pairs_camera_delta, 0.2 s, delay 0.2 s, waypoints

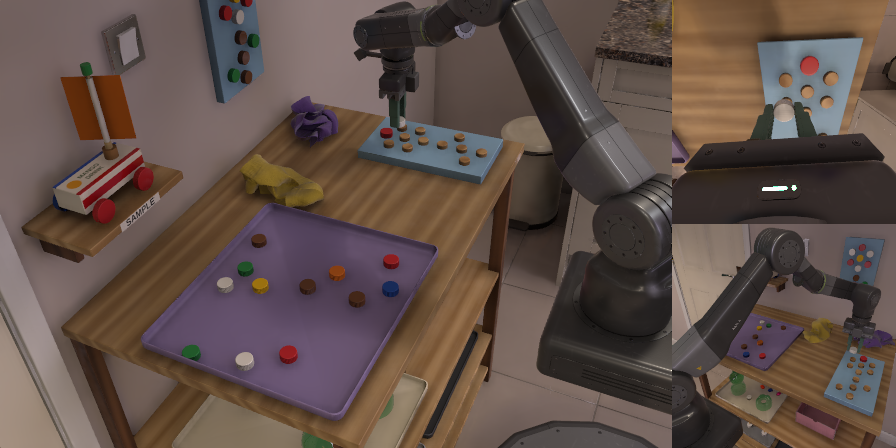R 140 -240 1618, 6 79 61, 40 -57 71, 29. Base. Camera 1750, -6 -79 -61

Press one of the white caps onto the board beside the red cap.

position x=+9 y=-29 z=+42 rotation rx=+0.1 ry=+0.1 rz=-0.1 grip=-29 | base forward=+0 left=+0 turn_left=+0.0
